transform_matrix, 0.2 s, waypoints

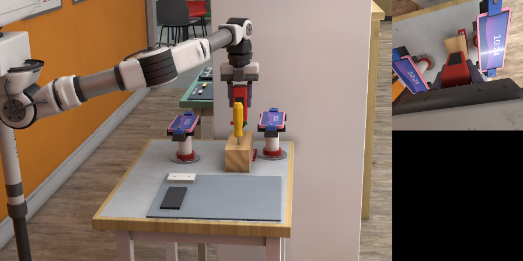R 784 334 172, 1 0 -100, 100 -4 1, 43. Base. Camera 859 -1476 665, -11 95 -30, 99 11 -3
matrix: 0.038 0.999 0.007 0.784 0.999 -0.038 0.001 0.334 0.002 0.007 -1.000 0.172; gripper: 0.043
base: 0.000 0.000 0.000

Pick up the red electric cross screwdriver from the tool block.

matrix: 0.040 0.999 0.006 0.784 0.999 -0.040 0.001 0.334 0.001 0.006 -1.000 0.172; gripper: 0.032
